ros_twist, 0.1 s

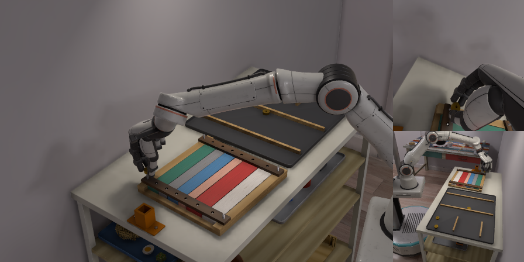R 811 120 80, 0 1 -100, 82 -57 0, 17, tips 21 46 177, 34 83 178, 10 85 178, -14 61 79, -31 60 72. Base. Camera 121 1349 1132, 33 -77 -55, -93 -37 -4

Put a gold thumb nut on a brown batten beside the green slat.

twist: {linear: {x: 0.014, y: 0.008, z: -0.006}, angular: {x: 0.00, y: 0.00, z: 0.00}}
gripper: {position: 0.001}
thumb: {thumb_x: 0.000, thumb_y: 0.000, thumb_z: 0.000}
index: {index_x: 0.000, index_y: 0.000, index_z: 0.000}
middle: {middle_x: 0.000, middle_y: 0.000, middle_z: 0.000}
ring: {ring_x: 0.000, ring_y: 0.000, ring_z: 0.000}
little: {little_x: 0.000, little_y: 0.000, little_z: 0.000}
cmd_vel: {linear: {x: 0.000, y: 0.000}, angular: {z: 0.00}}
